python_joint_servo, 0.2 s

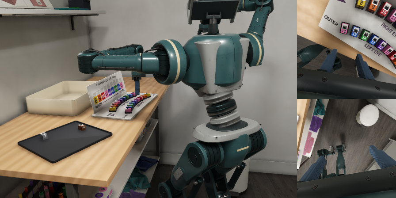R joints -21 137 33 99 -47 88 -150, 416 -296 1135, 0 0 -100, 0 -100 0, 110. L joints 92 59 -88 128 93 -92 133, 352 211 942, 0 1 -100, 89 -45 0, 48. Torso joints 356. Base. Camera -886 775 1314, 85 -43 -29, -46 -89 -4
right.servo_j([-0.363, 2.387, 0.584, 1.719, -0.820, 1.527, -2.619])
right.gripper.move(0.110)
left.servo_j([1.608, 1.027, -1.542, 2.238, 1.619, -1.611, 2.314])
left.gripper.move(0.048)
torso.move(0.356)
base.move(0.000, 0.000, 0.000)

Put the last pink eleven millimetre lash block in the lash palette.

right.servo_j([-0.362, 2.387, 0.585, 1.719, -0.819, 1.528, -2.619])
left.servo_j([1.629, 0.894, -1.513, 2.231, 1.661, -1.633, 2.441])
left.gripper.move(0.070)
